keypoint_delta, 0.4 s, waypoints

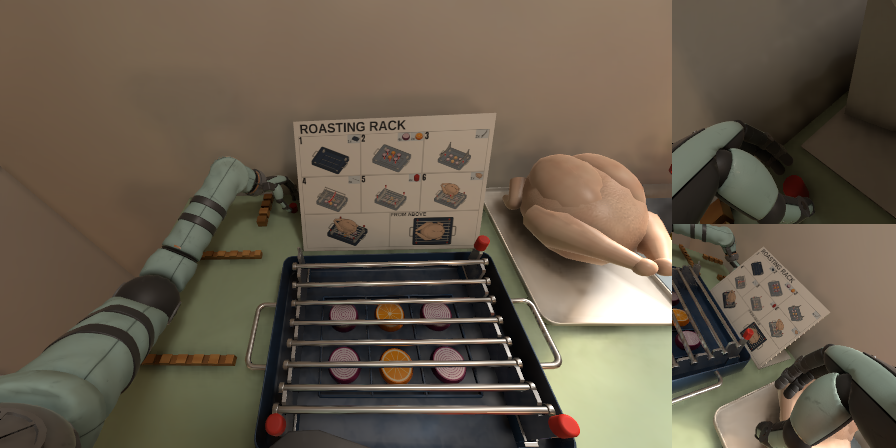R 446 286 148, -20 98 1, -41 -9 91, 36, tips 12 15 104, 18 64 105, 3 64 105. L -151 503 534, 37 92 -11, -27 0 -96, 36, tips 13 -15 105, 18 -63 105, 3 -63 106. Base. Head 16 37. Camera 536, -4 75 67, 100 6 0

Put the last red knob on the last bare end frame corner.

R500500500498500504502500496t500500500m500499500 L500515500t500500500i500500500 B500500500
